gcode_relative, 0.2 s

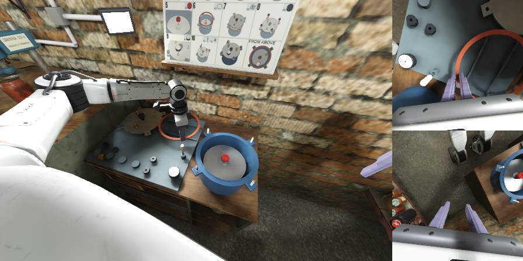R 421 -291 287, 0 0 -100, 51 86 0, 50. L 505 278 70, 0 -1 -100, 78 63 -1, 11. Base. Head 25 46. Camera 143 34 567, 63 29 -72, 42 -91 0

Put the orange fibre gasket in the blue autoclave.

T2 G91 G1 X-2.7 Y-2.0 Z50.3 A-0.1 B-0.1 C-0.5 S0.0
